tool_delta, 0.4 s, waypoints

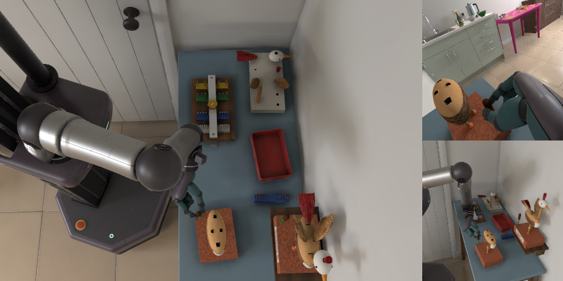R -43 1253 180, 51 59 -63, -78 0 -63, 2, tips 19 35 124, 17 61 126, 7 45 63, -10 43 56, -22 42 51. Base. Camera 2178, 0 95 31, 100 0 0

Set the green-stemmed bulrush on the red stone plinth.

R511495465500500500516t497488500i498509499m500499508r500498506l500498505 B500500500
